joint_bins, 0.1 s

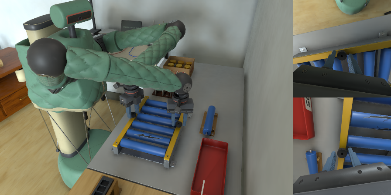R joints -43 140 37 108 -61 65 117, 742 -274 82, 0 0 -100, -95 -31 0, 39. L joints 106 2 -93 107 -76 83 -102, 517 -269 82, 0 0 -100, 43 90 0, 39. Torso joints 448. Base. Camera 880 -1078 760, -28 78 -55, 95 32 -3

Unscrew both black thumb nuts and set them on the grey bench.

132 133 121 128 134 123 165 90 124 128 131 128 125 131 86 90 128 128 128 128
